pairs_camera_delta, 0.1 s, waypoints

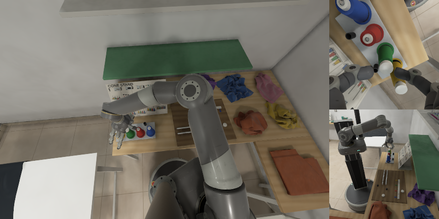R -249 127 842, -1 44 90, -48 79 -38, 37, tips 0 -31 157, 30 124 158, 0 29 160, -30 123 158. Base. Head 59 64. Camera 977, 0 -44 -90

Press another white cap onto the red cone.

position x=+26 y=-7 z=-3 rotation rx=-0.2 ry=+0.6 rz=+0.2 grip=-1 thumb thumb_x=+0 thumb_y=+0 thumb_z=+0 index index_x=+0 index_y=+1 index_z=+0 middle middle_x=+0 middle_y=+0 middle_z=+0 ring ring_x=+0 ring_y=+1 ring_z=-1 | base forward=+0 left=+0 turn_left=-0.1 | head pan=-0.2 tilt=+0.0
